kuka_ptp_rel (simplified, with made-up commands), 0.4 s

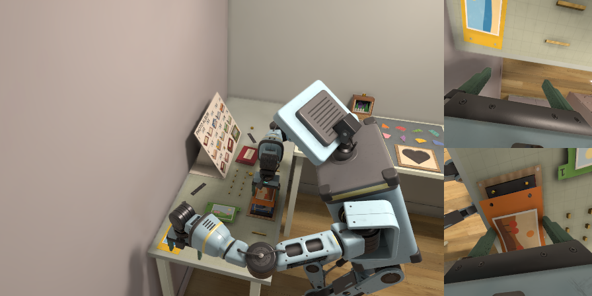R joints 91 41 -76 130 -107 100 3, 365 -152 56, 0 -1 -100, 99 -14 0, 96. L joints 105 22 -69 55 -109 96 -72, 660 224 92, 1 -1 -100, -98 20 -1, 108. Torso joints 401. Base. Camera 418 1006 1222, 10 -78 -61, -99 -13 0

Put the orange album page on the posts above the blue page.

R: PTP_REL {A1 -0.96, A2 -0.21, A3 -0.88, A4 -0.57, A5 -1.59, A6 -0.81, A7 -0.30}
R: GRIP(95.7)
L: PTP_REL {A1 0.00, A2 -0.01, A3 0.00, A4 -0.05, A5 0.00, A6 -0.02, A7 -0.04}
